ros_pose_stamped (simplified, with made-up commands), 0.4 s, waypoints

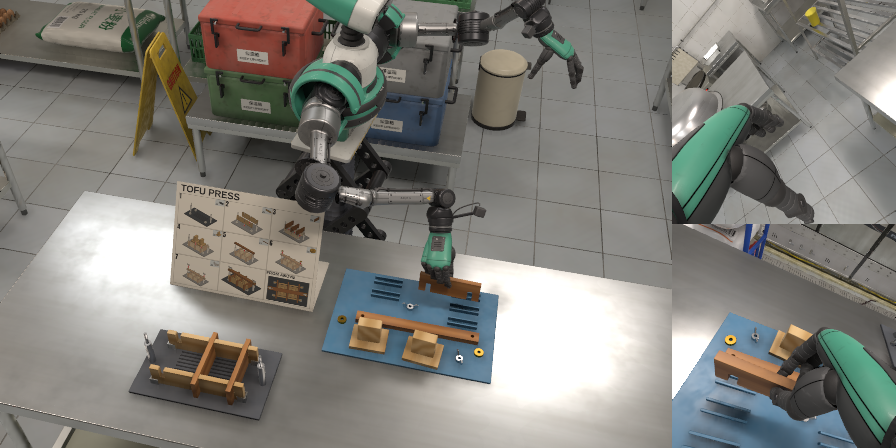R 453 -432 942, 27 1 -96, 2 -100 0, 1, tips 15 34 124, 17 56 125, 6 44 67, -10 40 59, -21 40 54. L 574 90 1275, 0 0 -100, -100 0 0, 96, tips 15 12 123, 21 -106 124, 4 -106 125, -13 -107 122, -28 -104 102. Base. Camera 612 -1699 2330, -25 68 -69, 93 36 1
right_pose: {position: {x: 0.4532, y: -0.4321, z: 0.9421}, orientation: {x: -0.991, y: -0.010, z: -0.135, w: 0.003}}
right_gripper: {position: 0.0011}
right_thumb: {thumb_x: 0.0153, thumb_y: 0.0340, thumb_z: 0.1240}
right_index: {index_x: 0.0168, index_y: 0.0564, index_z: 0.1250}
right_middle: {middle_x: 0.0064, middle_y: 0.0436, middle_z: 0.0668}
right_ring: {ring_x: -0.0099, ring_y: 0.0399, ring_z: 0.0594}
right_little: {little_x: -0.0210, little_y: 0.0395, little_z: 0.0536}
left_pose: {position: {x: 0.5739, y: 0.0902, z: 1.2747}, orientation: {x: 0.707, y: -0.707, z: -0.001, w: 0.002}}
left_gripper: {position: 0.0960}
left_thumb: {thumb_x: 0.0151, thumb_y: 0.0120, thumb_z: 0.1231}
left_index: {index_x: 0.0211, index_y: -0.1057, index_z: 0.1242}
left_middle: {middle_x: 0.0040, middle_y: -0.1062, middle_z: 0.1253}
left_ring: {ring_x: -0.0125, ring_y: -0.1069, ring_z: 0.1216}
left_little: {little_x: -0.0281, little_y: -0.1044, little_z: 0.1022}
base: {forward: 0.0000, left: 0.0000, turn_left: 0.000}

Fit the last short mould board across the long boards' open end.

right_pose: {position: {x: 0.3693, y: -0.4896, z: 0.9574}, orientation: {x: -0.987, y: 0.088, z: -0.131, w: -0.011}}
right_gripper: {position: 0.0000}
right_thumb: {thumb_x: 0.0173, thumb_y: 0.0430, thumb_z: 0.1210}
right_index: {index_x: 0.0179, index_y: 0.0481, index_z: 0.1220}
right_middle: {middle_x: 0.0064, middle_y: 0.0446, middle_z: 0.0628}
right_ring: {ring_x: -0.0095, ring_y: 0.0409, ring_z: 0.0572}
right_little: {little_x: -0.0212, little_y: 0.0409, little_z: 0.0510}
left_pose: {position: {x: 0.5737, y: 0.0903, z: 1.2747}, orientation: {x: 0.707, y: -0.707, z: -0.001, w: 0.001}}
base: {forward: 0.0000, left: 0.0001, turn_left: 0.000}
